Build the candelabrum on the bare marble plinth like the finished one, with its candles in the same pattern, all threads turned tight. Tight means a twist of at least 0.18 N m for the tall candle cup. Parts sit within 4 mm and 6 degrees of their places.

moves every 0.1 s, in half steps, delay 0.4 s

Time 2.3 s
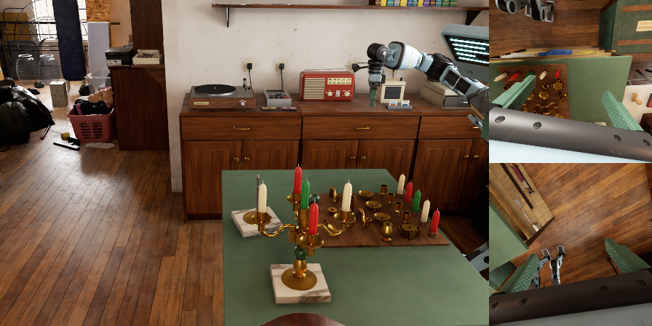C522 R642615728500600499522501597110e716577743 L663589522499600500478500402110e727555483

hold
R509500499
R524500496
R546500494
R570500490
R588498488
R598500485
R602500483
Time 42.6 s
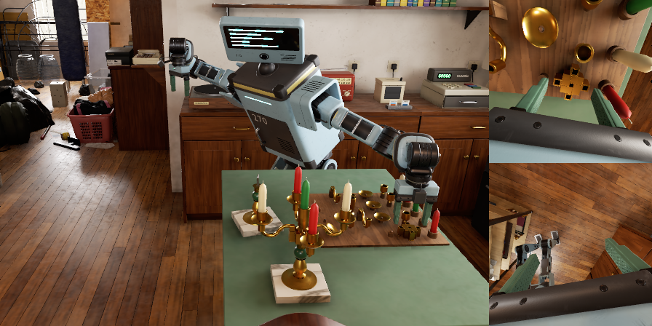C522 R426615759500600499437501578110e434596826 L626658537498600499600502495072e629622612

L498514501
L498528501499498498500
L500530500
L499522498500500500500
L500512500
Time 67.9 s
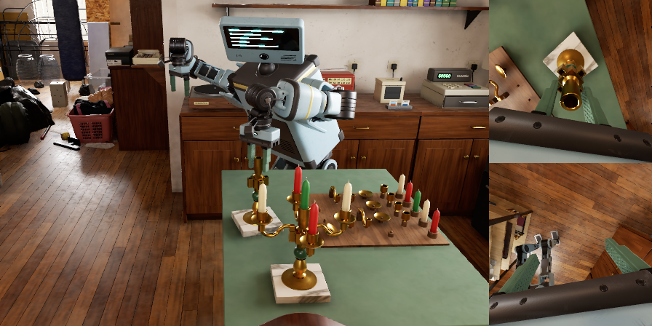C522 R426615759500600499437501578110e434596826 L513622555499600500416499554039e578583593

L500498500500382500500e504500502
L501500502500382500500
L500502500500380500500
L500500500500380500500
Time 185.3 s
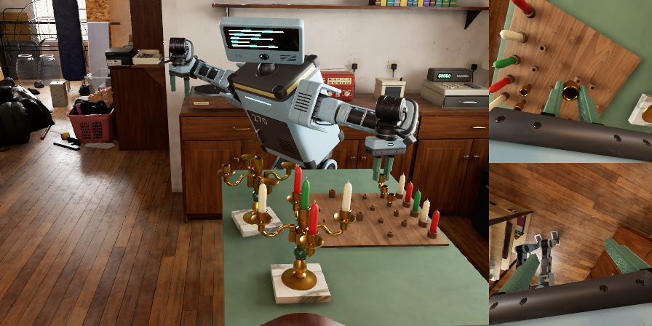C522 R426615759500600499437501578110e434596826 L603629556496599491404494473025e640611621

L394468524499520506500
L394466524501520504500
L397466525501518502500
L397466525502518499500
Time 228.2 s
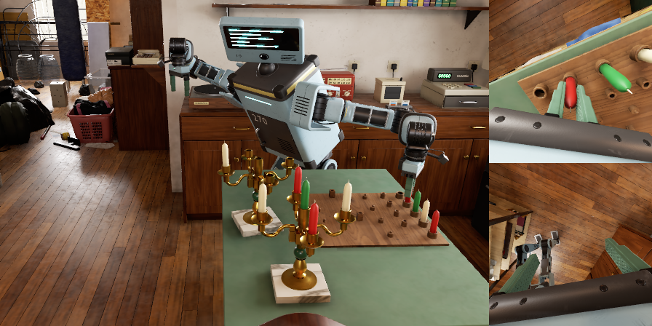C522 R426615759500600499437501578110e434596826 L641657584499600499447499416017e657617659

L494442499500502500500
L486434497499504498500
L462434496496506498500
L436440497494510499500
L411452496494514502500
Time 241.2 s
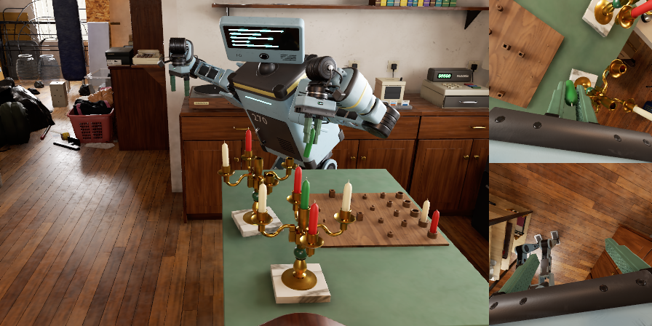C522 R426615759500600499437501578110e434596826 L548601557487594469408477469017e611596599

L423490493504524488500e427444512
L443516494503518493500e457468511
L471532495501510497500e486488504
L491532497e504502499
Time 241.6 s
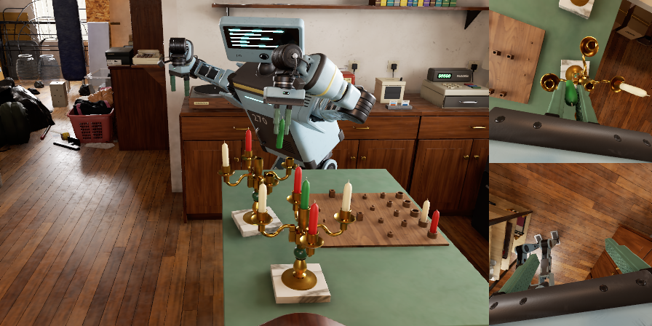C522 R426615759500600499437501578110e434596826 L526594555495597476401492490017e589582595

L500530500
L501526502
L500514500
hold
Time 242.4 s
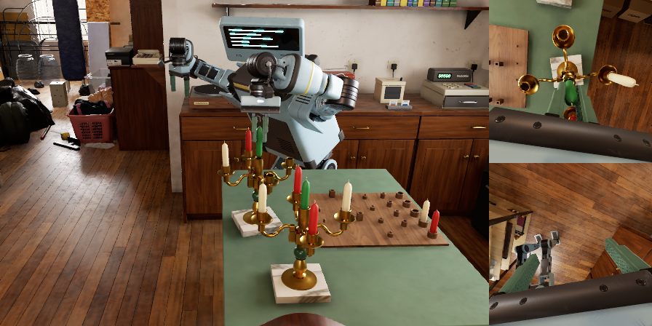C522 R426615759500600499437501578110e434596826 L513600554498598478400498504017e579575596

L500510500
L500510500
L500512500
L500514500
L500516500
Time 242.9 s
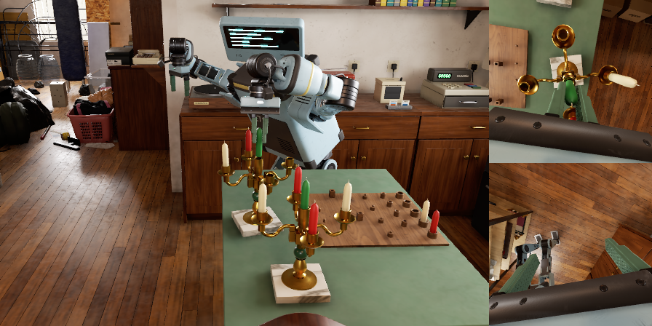C522 R426615759500600499437501578110e434596826 L513601554498598479400499503017e579575596

L500518500
L500518500
L500514500
L498508501
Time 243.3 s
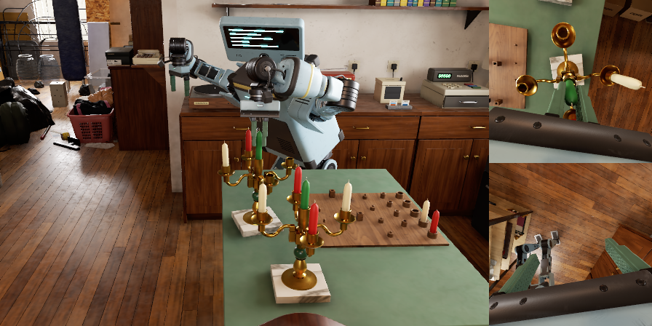C522 R426615759500600499437501578110e434596826 L513604554498598479400499503017e580576596

hold
hold
L500500500500500500515
hold
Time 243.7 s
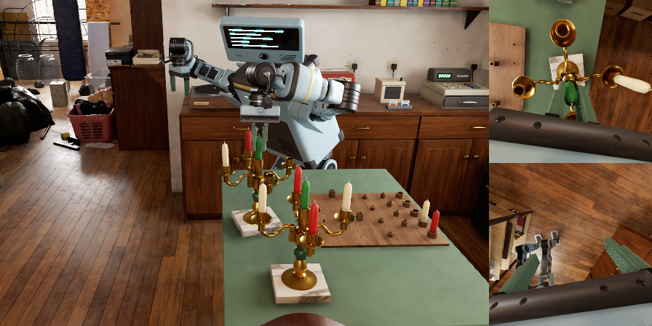C522 R426615759500600499437501578110e434596826 L513607554498598479400499503017e581577595

hold
hold
hold
hold
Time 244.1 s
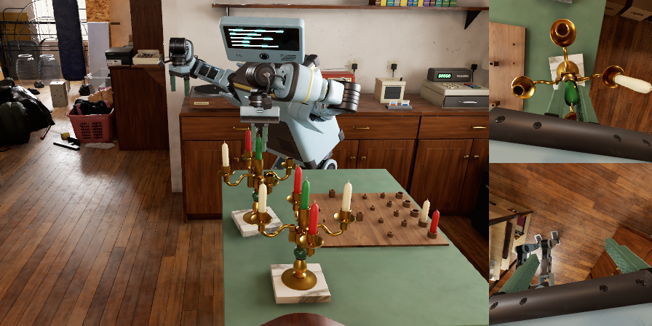C522 R426615759500600499437501578110e434596826 L513608554498598479400499503025e581578595

L500496481
L501492461
L510492443500498500500
L528494434498494501500
L561506450496488501500
L592518475494484499500
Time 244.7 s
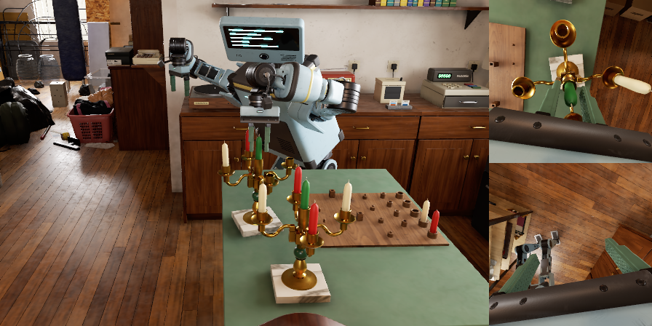C522 R426615759500600499437501578110e434596826 L513607553498598479400499503032e580577595

L608524489494480499500e591534500
L608526493494480499500e592542504
L607526494493480500500
L608526496494480499500
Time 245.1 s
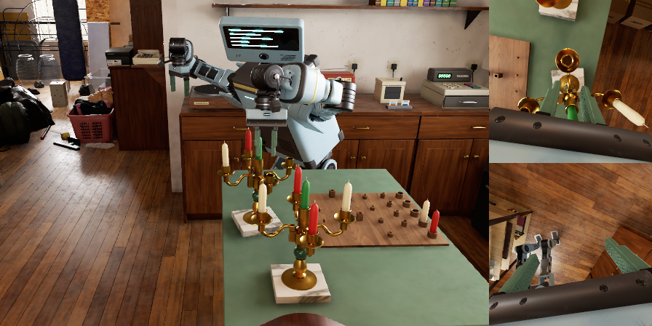C522 R426615759500600499437501578110e434596826 L517606541499598478400499500032e580577595

L608526496494480499500
L608526496494480499500
L608526496495478496500
L607526494495480496500
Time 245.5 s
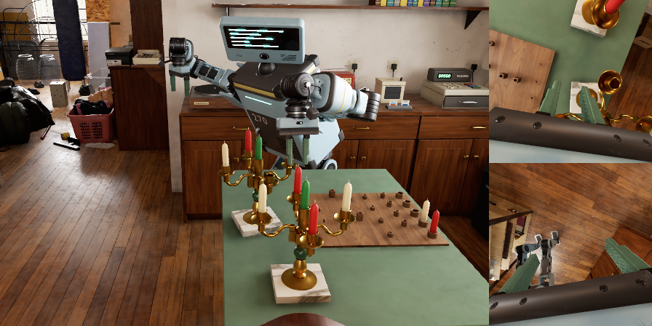C522 R426615759500600499437501578110e434596826 L543612539503596473401498484032e600586596

L607526494493480497500
L609526495494480499500
L609524495496480498500
L609524495495478496500
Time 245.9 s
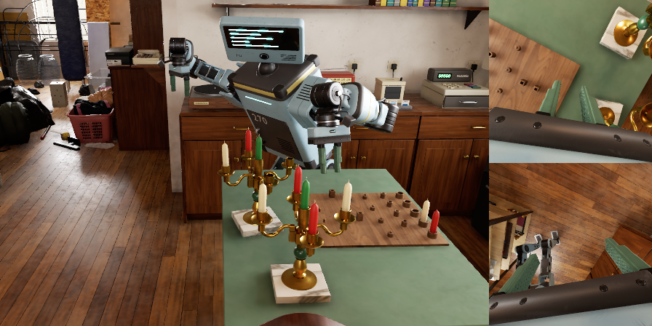C522 R426615759500600499437501578110e434596826 L567618538508595470405498468032e615596601

L608526496494478494500
L608526496495480496500e533536531
L609526495495480496500
L609524495494480494500
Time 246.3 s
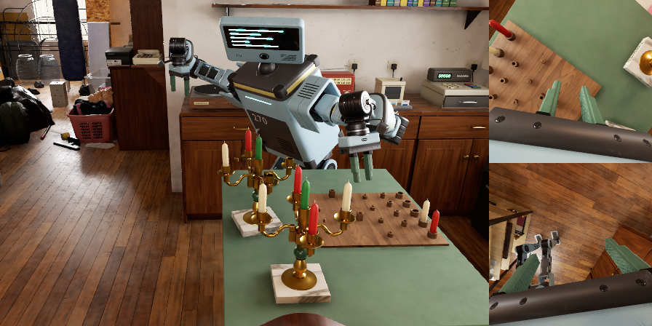C522 R426615759500600499437501578110e434596826 L590623537514594468411498455032e626607607

L609524495494480494500
L606524497495480496500
L602526498495480496500
L587524498497484495500
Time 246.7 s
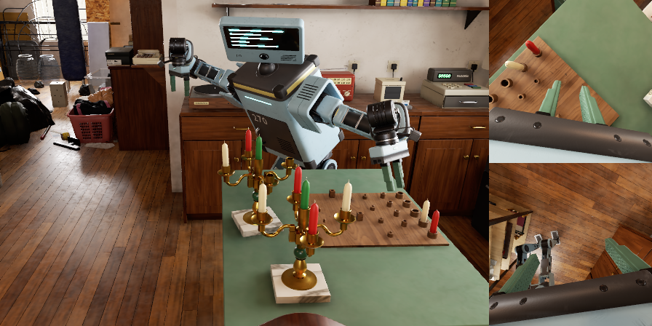C522 R426615759500600499437501578110e434596826 L614629536522592467419498441032e633616614

L554526498498490497500
L523526499
L504518499
L500506500
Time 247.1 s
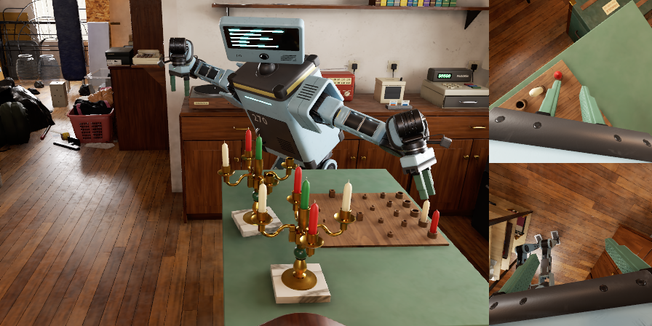C522 R426615759500600499437501578110e434596826 L638635535529590468429498429032e637622619

hold
hold
L497516499
L497532499
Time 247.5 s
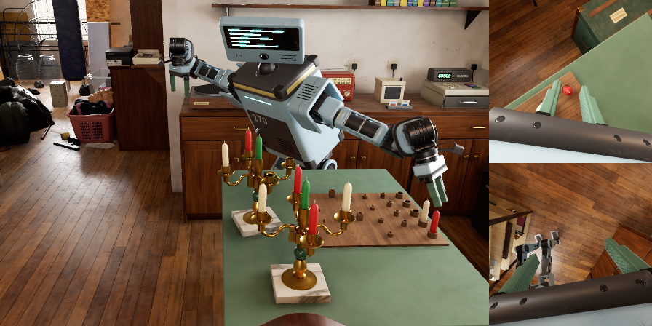C522 R426615759500600499437501578110e434596826 L645640535532589469432498426032e638624621

L500544500
L500548500
L498550501
L498546501
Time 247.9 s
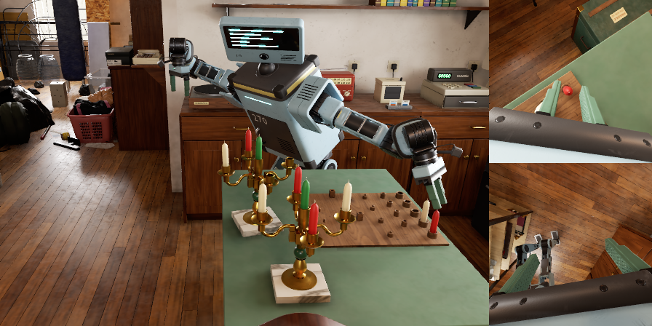C522 R426615759500600499437501578110e434596826 L645641535532589468432498426032e638624622

L500534500
L500520500
L500508500
hold
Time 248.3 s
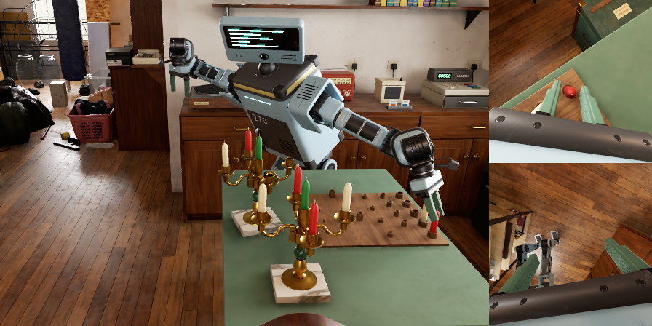C522 R426615759500600499437501578110e434596826 L645653535532589469432498426032e639628624

hold
L500500500500500500480
hold
hold
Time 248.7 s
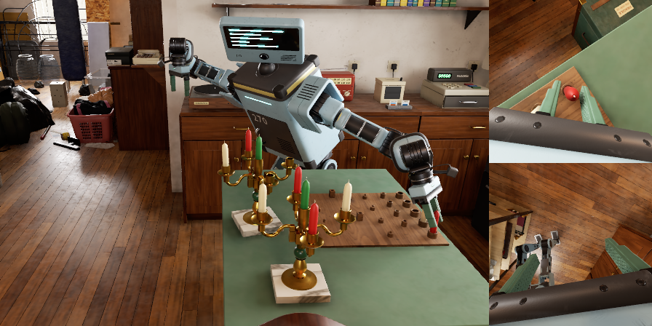C522 R426615759500600499437501578110e434596826 L645657535532589468432498426032e639629625

hold
hold
hold
L500480500
L500460500
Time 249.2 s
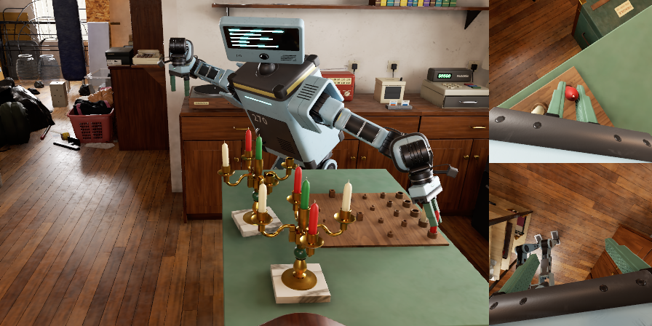C522 R426615759500600499437501578110e434596826 L645657535532589468432498426017e639629625

L496442498
L490434499
L470430498500506500500
L446434498500514500500
L419444494500520500500
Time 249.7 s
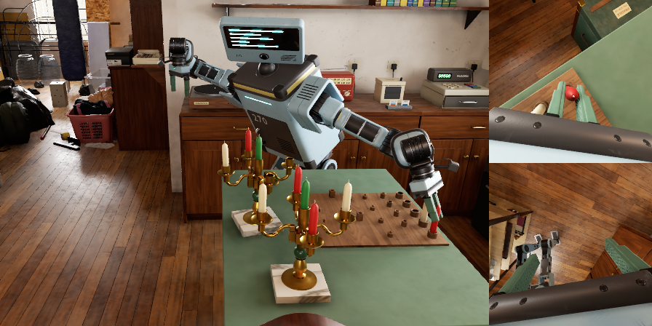C522 R426615759500600499437501578110e434596826 L645651535532589468432498426017e639628625

L400458494500524500500
L390464493501526502500
L390466493501526502500
L390466493501528502500
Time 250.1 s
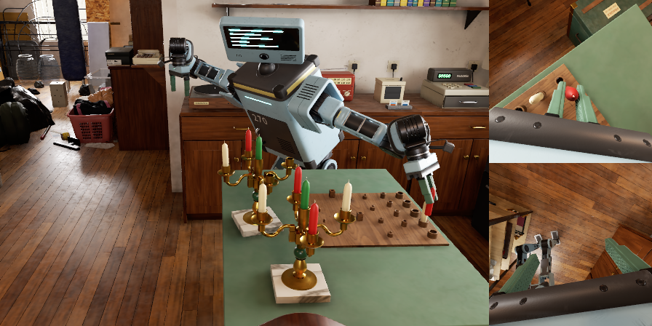C522 R426615759500600499437501578110e434596826 L636636535530589466427498431017e637623620

L391468495501528502500
L390466493501526502500
L390466493501526502500
L391466495501526502500
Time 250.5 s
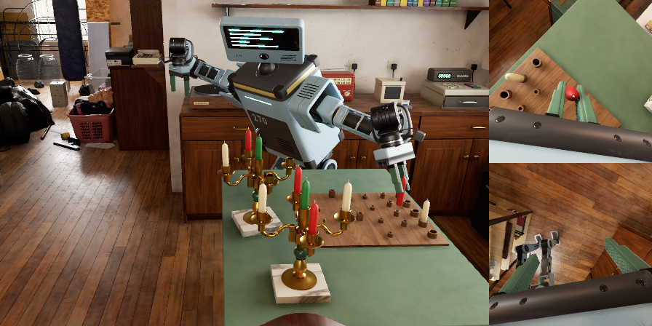C522 R426615759500600499437501578110e434596826 L613628533523589461415498447017e633618614

L393466494501526502500
L391464495499528503500
L391466495499528503500
L391466495501526502500e442452474
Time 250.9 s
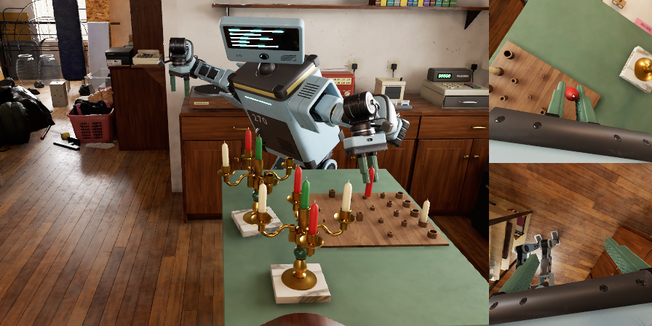C522 R426615759500600499437501578110e434596826 L591622532515590459407498463017e626608608

L391466495501526502500
L391468495501526502500
L391464495501526502500
L391464495500526500500
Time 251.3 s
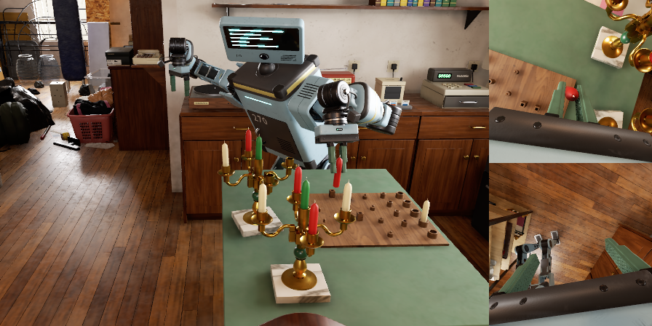C522 R426615759500600499437501578110e434596826 L565613530504590457401497485017e617596602

L394466496500526500500
L401472496501524502500
L418480496499520503500
L451500499498512501500
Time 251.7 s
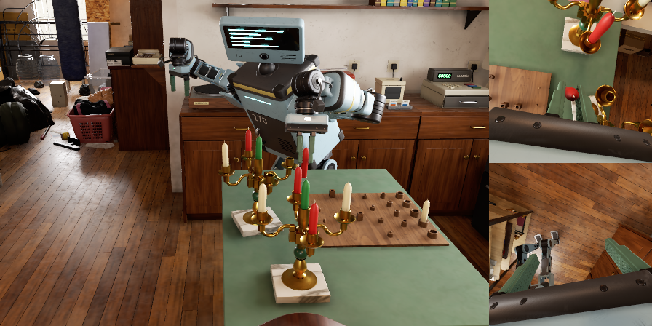C522 R426615759500600499437501578110e434596826 L541605529495591458400497504017e602586597

L483516499500506500500
L499516498
L502506499
hold
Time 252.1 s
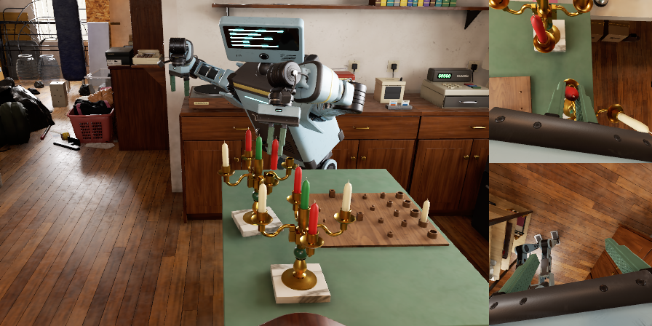C522 R426615759500600499437501578110e434596826 L521600529488591459402496521017e586578596

hold
L501504502
L501508502499500498500
L499510503
L498510501499500498500
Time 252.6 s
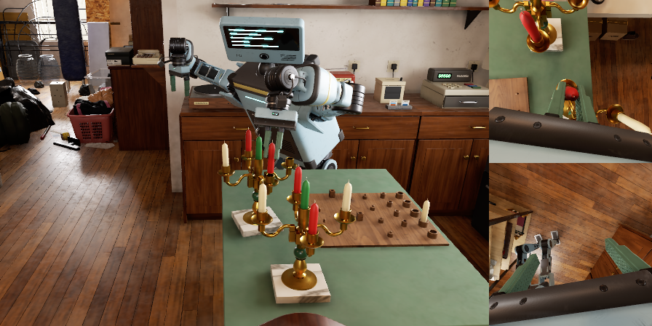C522 R426615759500600499437501578110e434596826 L520603529487591460403496522017e585579595

L498512501
L500514500
L501516502
L499518503
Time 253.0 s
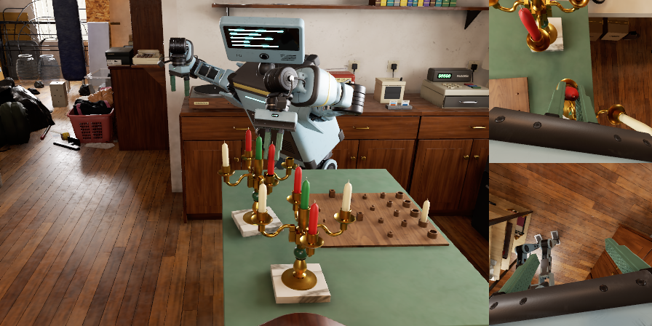C522 R426615759500600499437501578110e434596826 L520604529488591459403497522017e585579595

L498516501
L498512501e503512498
L498508501
hold
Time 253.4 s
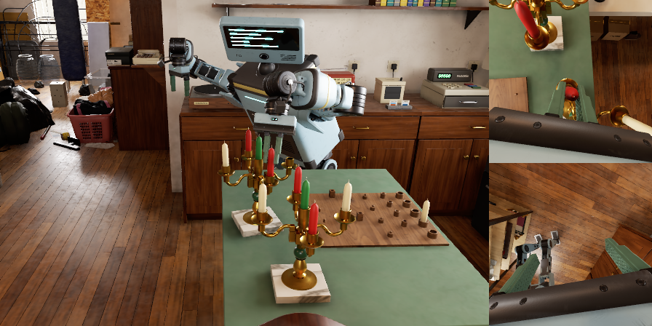C522 R426615759500600499437501578110e434596826 L520607529488591459402497522017e586580595

hold
L501500502500500500500
hold
hold
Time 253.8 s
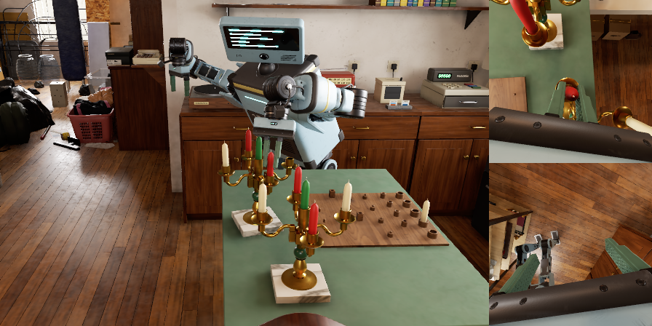C522 R426615759500600499437501578110e434596826 L520610529488590459402497522017e587582595

L500502500500500500515
hold
hold
hold
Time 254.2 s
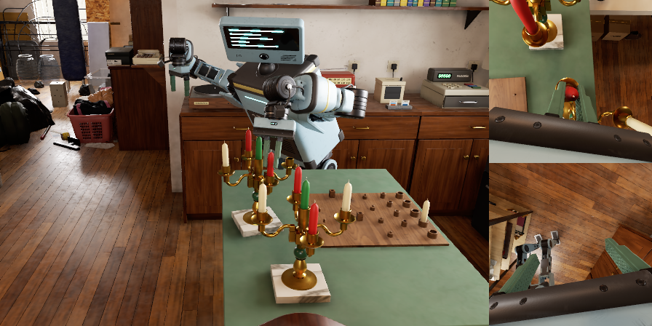C522 R426615759500600499437501578110e434596826 L520610529488590458402498522017e587582595

hold
hold
hold
hold
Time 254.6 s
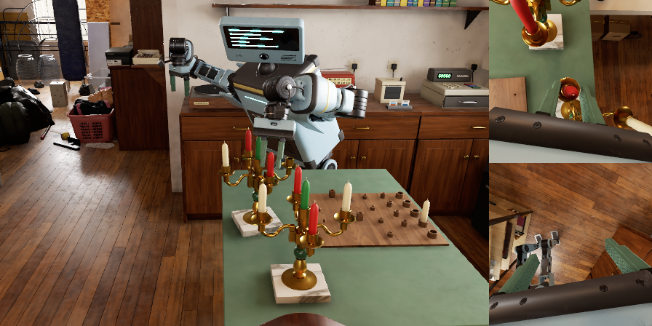C522 R426615759500600499437501578110e434596826 L520610529488590458402498522032e587582595

hold
L503494519
L509492539
L525490556502498499500
